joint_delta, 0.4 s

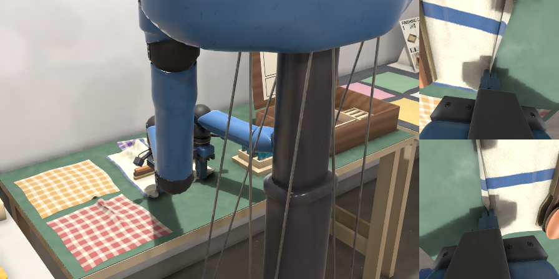R joints -19 3 96 0 -98 -72, 433 -95 815, 0 0 -100, 100 1 0, 3. L joints -23 5 92 0 -98 -67, 440 62 815, 0 0 -100, -100 0 0, 3. Torso joints 727. Base. Camera -855 792 1678, 74 -53 -42, -59 -81 -1

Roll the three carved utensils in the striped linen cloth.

R490476532497496509501 L490475533499497509501 B500500500
